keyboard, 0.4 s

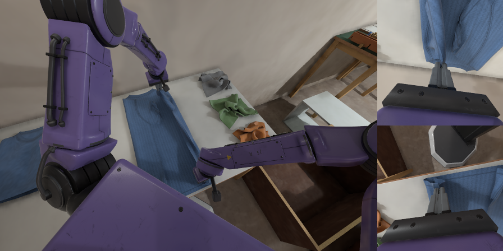R 67 609 134, 0 100 0, -92 0 -39, 2. L -160 525 581, -13 94 32, -93 0 -37, 4. Base. Head 29 57. Camera 1470, 0 84 54, 100 0 0

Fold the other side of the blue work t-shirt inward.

R> a12 f10 s5 x2 L> a41 f34 s17 k1 q4 l1 z2
